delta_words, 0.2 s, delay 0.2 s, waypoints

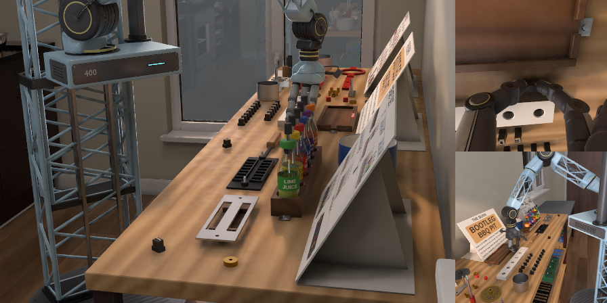R 233 520 2023, -3 100 -7, -32 -8 -94, 13, tips 0 -19 176, 30 124 157, 0 17 178, -30 125 157. Base. Camera 546, -1 30 96, 100 3 0

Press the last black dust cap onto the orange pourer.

R left 1 up 4 near 3 tipaway 0 close 13t500514494i500493506m500477490r500493506
